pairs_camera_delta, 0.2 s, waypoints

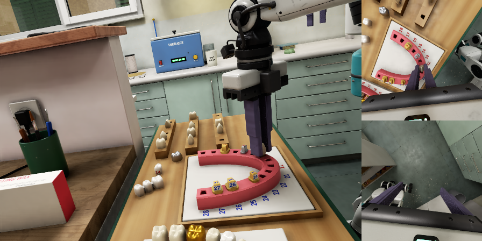R 612 -444 1216, 16 94 31, 72 -33 62, 128. L 165 55 556, 16 94 31, 83 -30 47, 16. Base. Camera 322, -16 -94 -31

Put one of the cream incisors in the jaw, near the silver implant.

R: position x=-1 y=+0 z=-1 rotation rx=+0.0 ry=+0.0 rz=-0.1 | L: position x=+2 y=+12 z=+4 rotation rx=+0.1 ry=+0.1 rz=-0.3 grip=-8 | base forward=+0 left=+0 turn_left=+0.0
